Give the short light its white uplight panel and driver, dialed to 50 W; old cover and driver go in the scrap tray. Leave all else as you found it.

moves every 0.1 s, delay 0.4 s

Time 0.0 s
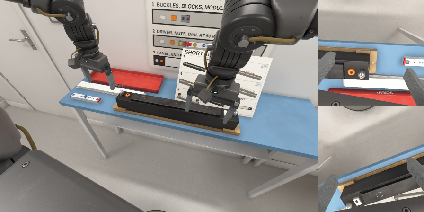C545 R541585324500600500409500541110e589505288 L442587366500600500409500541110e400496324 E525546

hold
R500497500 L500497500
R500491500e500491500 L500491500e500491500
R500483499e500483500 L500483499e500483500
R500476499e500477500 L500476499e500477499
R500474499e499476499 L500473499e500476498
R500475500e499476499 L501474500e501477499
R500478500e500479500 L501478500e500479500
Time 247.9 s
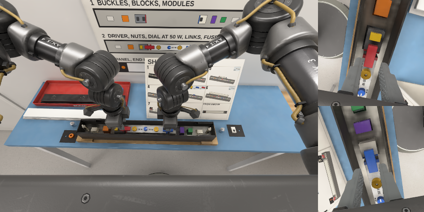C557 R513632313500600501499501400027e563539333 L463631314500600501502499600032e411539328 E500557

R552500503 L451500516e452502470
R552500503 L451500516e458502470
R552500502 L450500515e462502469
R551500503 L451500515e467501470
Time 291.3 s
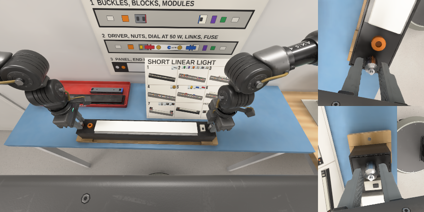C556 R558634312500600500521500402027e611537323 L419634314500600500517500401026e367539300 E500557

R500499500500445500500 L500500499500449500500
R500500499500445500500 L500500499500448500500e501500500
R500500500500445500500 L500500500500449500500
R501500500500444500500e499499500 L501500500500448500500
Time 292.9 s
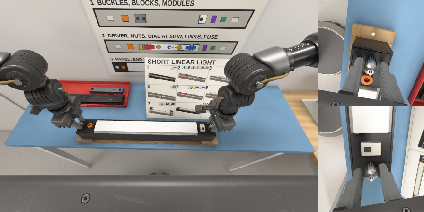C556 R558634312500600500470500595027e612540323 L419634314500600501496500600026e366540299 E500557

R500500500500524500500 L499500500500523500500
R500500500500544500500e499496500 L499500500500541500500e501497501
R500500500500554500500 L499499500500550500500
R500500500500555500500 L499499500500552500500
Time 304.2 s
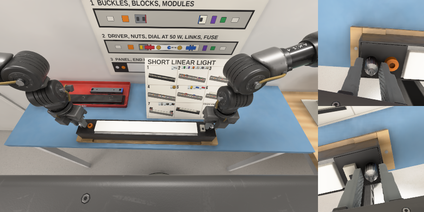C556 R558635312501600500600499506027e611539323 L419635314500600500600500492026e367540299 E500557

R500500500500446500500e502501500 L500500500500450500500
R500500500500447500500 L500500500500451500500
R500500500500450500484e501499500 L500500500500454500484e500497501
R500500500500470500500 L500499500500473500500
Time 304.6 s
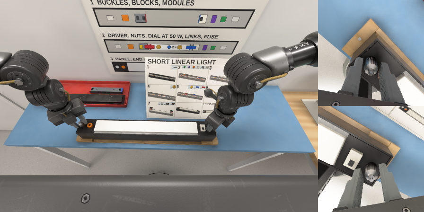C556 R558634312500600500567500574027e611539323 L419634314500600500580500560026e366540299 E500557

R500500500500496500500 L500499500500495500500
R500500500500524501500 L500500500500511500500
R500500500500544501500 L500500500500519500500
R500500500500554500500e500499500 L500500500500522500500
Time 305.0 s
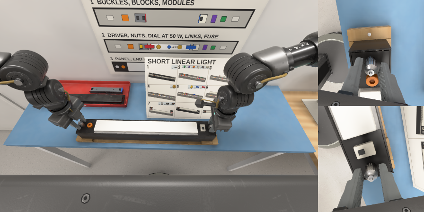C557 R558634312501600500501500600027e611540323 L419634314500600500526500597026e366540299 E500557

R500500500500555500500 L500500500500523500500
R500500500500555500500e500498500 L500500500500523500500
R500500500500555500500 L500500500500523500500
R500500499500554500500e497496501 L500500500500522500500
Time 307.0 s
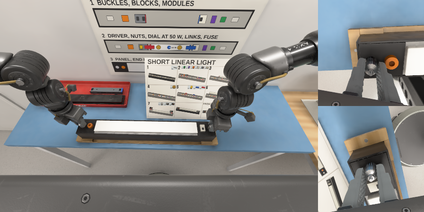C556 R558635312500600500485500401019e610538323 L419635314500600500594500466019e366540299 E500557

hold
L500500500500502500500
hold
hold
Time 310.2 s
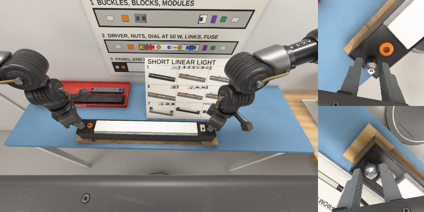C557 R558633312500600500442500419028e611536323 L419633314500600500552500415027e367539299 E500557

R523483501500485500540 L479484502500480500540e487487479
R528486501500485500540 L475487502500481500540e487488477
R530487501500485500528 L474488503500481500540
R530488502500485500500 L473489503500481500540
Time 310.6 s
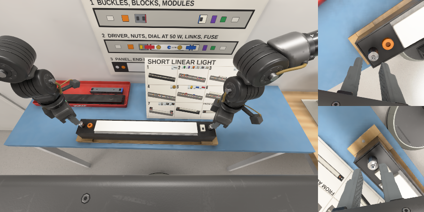C557 R560624312500600500455500411028e613528320 L417623314500600500571500429027e364532296 E500557

R529488502500486500500 L473489504500481501528
R525490502500488500500 L474490503500483501500
R520492502500490499500 L478491503500485500500
R515494501500493499500 L484494502500488500500
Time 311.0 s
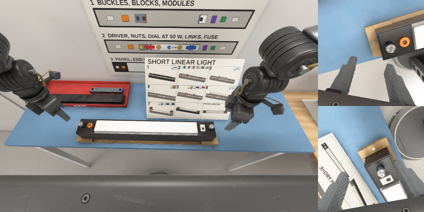C556 R570617313500600500476500403080e626523310 L407617315500600500588500452052e358528286 E500557

R510496501500495500500 L489496502500492500500
L494498501
R502500500 L498499500
hold
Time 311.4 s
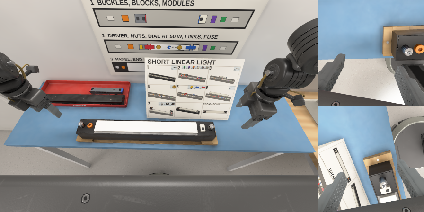C556 R581613314499600500494500400080e636523300 L397613317500600500597500476080e354529277 E500557

hold
hold
R493503499500500499460
R485508499500500499460
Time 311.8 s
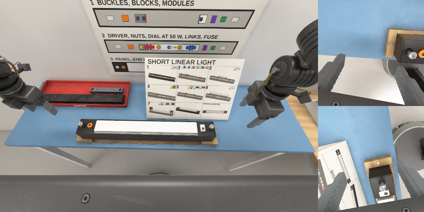C556 R584612314499600500498500400080e639523297 L394612317501600500599499483080e353529275 E500557

R474513499500500500460e476501526
R465518498500500500471e467504534
R460522497e459509539
R457525497
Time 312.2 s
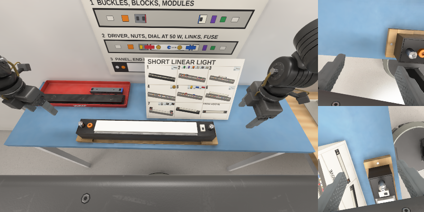C556 R582613314500600500498500400074e638523299 L394612317500600500599500483080e352529275 E500557

R464526498
R474525498
R487522499
R496518499
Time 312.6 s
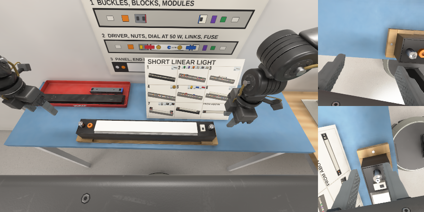C556 R567621313501600500498500400038e624525312 L394612317500600500599500483080e353529275 E500557

R500514499
R501511499
R500506500
R500502500
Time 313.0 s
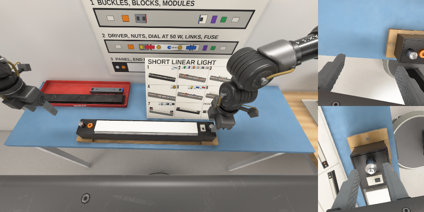C557 R558631312501600500498500400038e611533322 L394612317500600500599500483080e353529275 E500557

hold
R500500500500500500472
hold
hold
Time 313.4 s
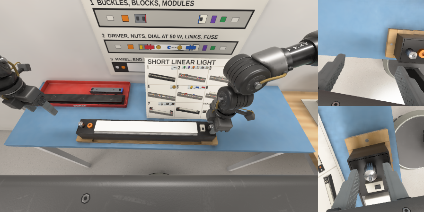C557 R558635312500600500498500400038e610538323 L394612317500600500599500483080e353529275 E500557

hold
hold
hold
hold
hold
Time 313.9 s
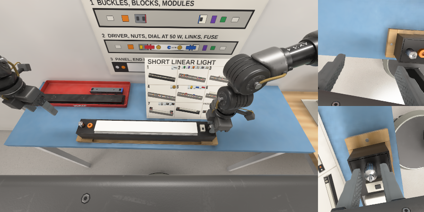C556 R558635312500600500498500400019e610538323 L394612317500600500599500483080e353529275 E500557

R500500500500509500500
R500500500500517500500
R500500500500521500500e501498500
R500500500500520500500
R500500500500513500500
hold
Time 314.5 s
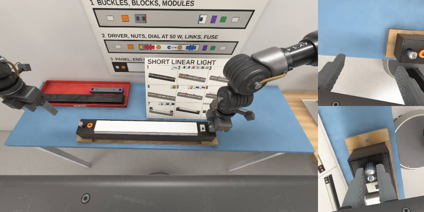C556 R558635312500600500494500400019e610538323 L394612317500600500599500483080e353529275 E500557

hold
R501500500500501500515
R501500500500501500509
hold
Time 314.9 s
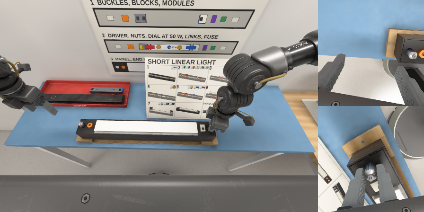C556 R558635312500600500470500405019e610538323 L394612317500600500599500483080e353529275 E500557

hold
hold
hold
R499498499
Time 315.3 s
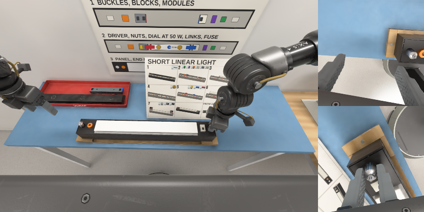C556 R558635312500600500469500405026e610538323 L394612317500600500599500483080e353529275 E500557

R500493499500499500500
R500486500500497500500
R501478500500495500500
R504473500500493500540
R514472501500492500540e518474485
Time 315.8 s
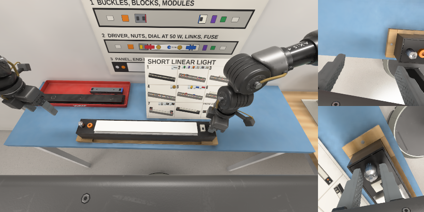C556 R558634312500600500469500405028e610537323 L394612317500600500599500483080e353529275 E500557

R526474501500491500540e531477476
R537477502500490500540e540483468
R542481502500490500529e545489463
R540484503500491500500
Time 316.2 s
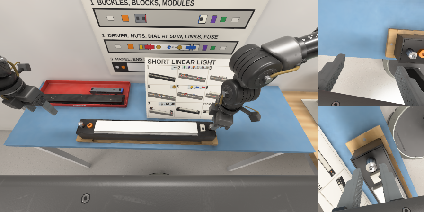C557 R559626312500600500475500403028e612530321 L394612317500600500599500483080e353529275 E500557

R534487502500492500500
R524490502500494499500
R515494501500497499500
R507497501
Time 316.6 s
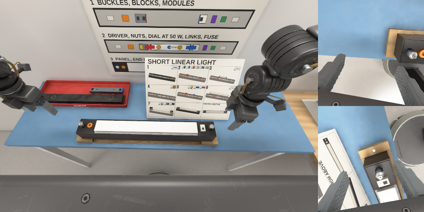C556 R572616313500600500489500401079e628523309 L394612317500600500599500483080e353529275 E500557

hold
hold
hold
hold
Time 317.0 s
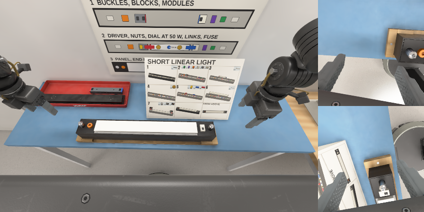C556 R583612314500600500498500400080e638522298 L394612317500600500599500483080e353529275 E500557

hold
hold
hold
hold
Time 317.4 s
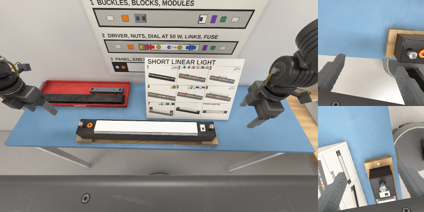C556 R584612314500600500498500400080e638522298 L394612317500600500599500483080e353529275 E500557

hold
hold
hold
hold
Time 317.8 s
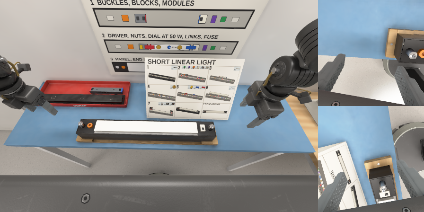C556 R584612314500600500498500400080e638522298 L394612317500600500599500483080e353529275 E500557

done
